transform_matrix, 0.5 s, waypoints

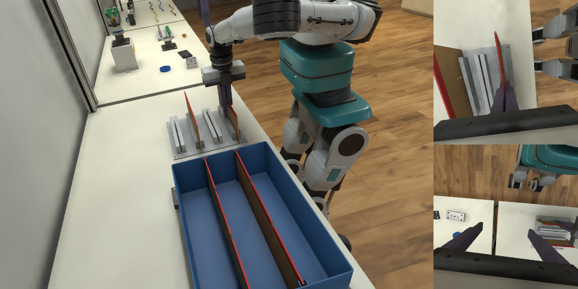R 384 -215 289, 0 0 -100, 0 100 0, 128. L 386 103 54, 0 0 -100, -100 -6 0, 3. Base. Camera 516 947 559, -7 -80 -59, -98 18 -12
right matrix: -1.000 0.002 0.001 0.384 0.002 1.000 0.000 -0.215 -0.001 0.000 -1.000 0.289; gripper: 0.128
left matrix: 0.061 -0.998 0.000 0.386 -0.998 -0.061 -0.003 0.103 0.003 0.000 -1.000 0.054; gripper: 0.003
base: 0.000 0.000 0.000

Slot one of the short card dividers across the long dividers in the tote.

left matrix: 0.061 -0.998 0.002 0.385 -0.998 -0.061 -0.004 0.114 0.004 -0.001 -1.000 0.161; gripper: 0.000
